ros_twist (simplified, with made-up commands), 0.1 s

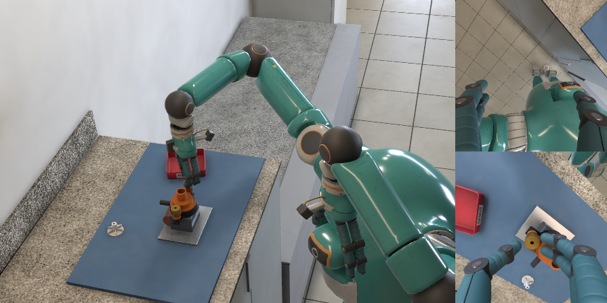R 350 -413 1060, 1 0 -100, -1 100 0, 29, tips 0 -24 146, 12 22 146, -12 22 147. L 247 177 1300, 0 0 -100, 0 -100 0, 126, tips 0 75 145, 12 -74 147, -12 -74 147. Base. Camera 763 991 2288, -28 -73 -62, -91 40 -6

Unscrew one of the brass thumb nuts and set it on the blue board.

right_twist: {linear: {x: -0.004, y: -0.002, z: -0.001}, angular: {x: -0.01, y: 0.01, z: -2.14}}
right_gripper: {position: 0.029}
right_thumb: {thumb_x: 0.000, thumb_y: 0.000, thumb_z: 0.000}
right_index: {index_x: 0.000, index_y: 0.000, index_z: 0.000}
right_middle: {middle_x: 0.000, middle_y: 0.000, middle_z: 0.000}
left_twist: {linear: {x: 0.000, y: 0.000, z: 0.000}, angular: {x: 0.00, y: 0.00, z: 0.00}}
left_gripper: {position: 0.126}
left_thumb: {thumb_x: 0.000, thumb_y: 0.000, thumb_z: 0.000}
left_index: {index_x: 0.000, index_y: 0.000, index_z: 0.000}
left_middle: {middle_x: 0.000, middle_y: 0.000, middle_z: 0.000}
cmd_vel: {linear: {x: 0.000, y: 0.000}, angular: {z: 0.00}}
